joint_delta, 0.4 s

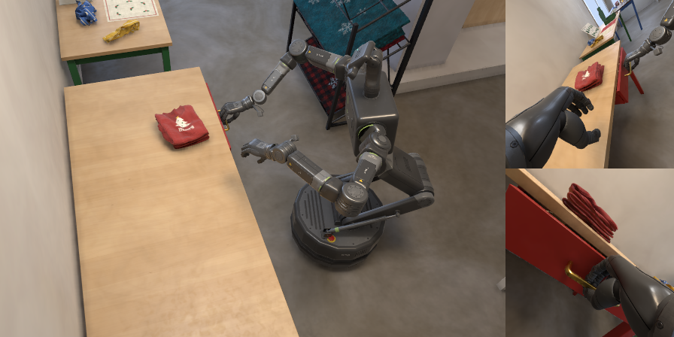R joints 87 48 -115 85 -26 -25 121, 661 -239 688, 47 13 -88, 84 24 48, 0, tips 16 40 122, 22 49 122, 5 50 121, -12 51 120, -28 56 109. L joints 119 64 -103 112 93 -40 7, 535 188 933, 18 -17 -97, -71 66 -24, 40, tips 15 -20 124, 21 -74 125, 4 -74 125, -13 -75 122, -28 -77 109. Torso joints 174. Base. Camera 661 1394 2383, -6 -62 -78, -100 3 6

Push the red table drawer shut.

R507490499487514505497500t504530484i498491495m500499500r500499499l501497499 L499500500499500501499501t500500500i500500500m500500500r500500500l500500500 B500500500
